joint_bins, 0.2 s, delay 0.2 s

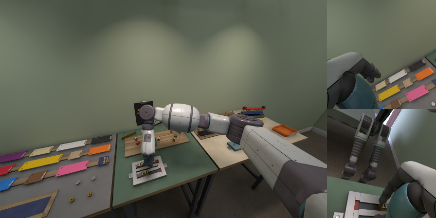R joints 95 39 -77 99 113 -97 -93, 582 -104 79, -3 -1 -100, -90 44 2, 13, tips 22 35 153, 23 81 155, 9 55 92. L joints 122 77 -56 122 87 -97 43, 560 379 477, 0 0 -100, -100 0 0, 119, tips 22 14 152, 30 -130 154, 6 -130 154. Torso joints 461. Camera 211 -31 596, 82 -31 -48, -35 -94 0

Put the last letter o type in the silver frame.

125 145 134 124 128 154 156 26 128 128 128 128 128 128 128 128 128 128 128 128 128 128 128 128 255 128 128 128 128 128 128 128 128 128 127
